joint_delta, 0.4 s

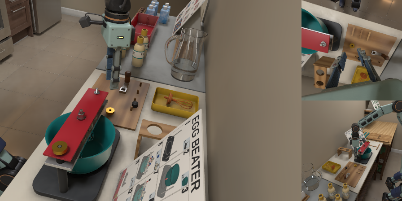R joints -7 31 19 92 -12 58 1, 520 182 971, 0 -1 -100, -48 87 -1, 44. Torso joints 342. Base. Camera 672 -449 1380, -3 81 -59, 98 15 15

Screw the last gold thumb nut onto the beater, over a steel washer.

R486564478539475394516500
